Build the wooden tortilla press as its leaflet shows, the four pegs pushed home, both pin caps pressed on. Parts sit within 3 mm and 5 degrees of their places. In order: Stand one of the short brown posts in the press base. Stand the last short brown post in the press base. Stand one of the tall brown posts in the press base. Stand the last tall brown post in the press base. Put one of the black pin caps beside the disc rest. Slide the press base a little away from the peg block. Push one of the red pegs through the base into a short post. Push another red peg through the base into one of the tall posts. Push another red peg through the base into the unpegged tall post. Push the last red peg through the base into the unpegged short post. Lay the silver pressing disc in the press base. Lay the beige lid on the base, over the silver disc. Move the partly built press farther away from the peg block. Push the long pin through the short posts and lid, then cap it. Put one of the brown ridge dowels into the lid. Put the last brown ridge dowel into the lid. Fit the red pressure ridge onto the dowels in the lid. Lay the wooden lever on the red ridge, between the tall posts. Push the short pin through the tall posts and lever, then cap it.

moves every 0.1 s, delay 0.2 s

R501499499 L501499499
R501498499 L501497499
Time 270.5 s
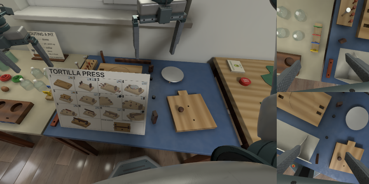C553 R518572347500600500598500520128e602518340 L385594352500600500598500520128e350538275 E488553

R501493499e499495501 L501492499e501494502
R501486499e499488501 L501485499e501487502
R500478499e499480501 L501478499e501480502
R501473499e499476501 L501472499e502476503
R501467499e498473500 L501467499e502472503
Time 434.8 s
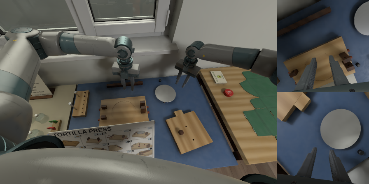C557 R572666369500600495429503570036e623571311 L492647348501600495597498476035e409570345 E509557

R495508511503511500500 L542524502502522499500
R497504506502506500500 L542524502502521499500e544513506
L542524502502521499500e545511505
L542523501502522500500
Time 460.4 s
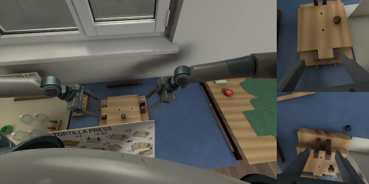C557 R517659330450586495510500401071e624564312 L444664323549587505512499401101e345562286 E509557

hold
hold
hold
R499502499 L502501500
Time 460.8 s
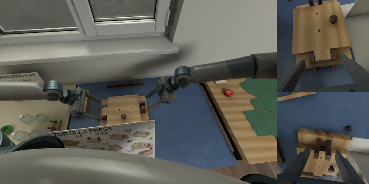C557 R517659330450586495510500401071e624563312 L445665322550587505510500401101e346563287 E509557

R497506498 L503503500
R494512497 L505506500
R491516497 L507509499
R489520497 L508512500
R487522497499500500500 L509513500
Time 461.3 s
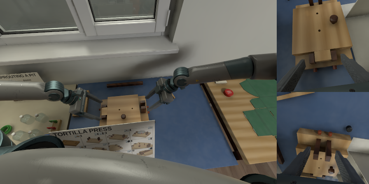C557 R515661330450586495510500401071e622566313 L446667323550587505510500401101e347565289 E509557

R488522498 L509513500
R488521498500500500500 L509512500
R491517498 L508510499
R493513498 L506508499
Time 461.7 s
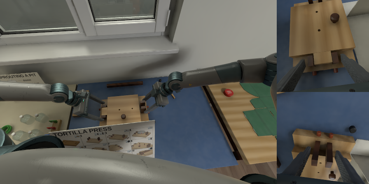C557 R511669329450586494510499401071e617573315 L449672323550587505510500401101e349568293 E509557

R496506498
hold
R500500499
hold
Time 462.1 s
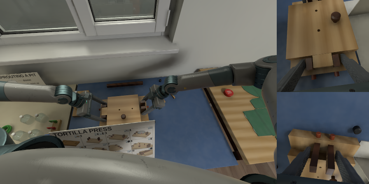C557 R508674329450587495510500401071e615576315 L451675323550587505510500401101e350570294 E509557

R501500499500500500460 L500500499500500500460
R501499499500500500460e498497502 L501500499500500500460
R501499499500500500460 L501499499500500500460
R501500499500500500460 L501499499500500500460
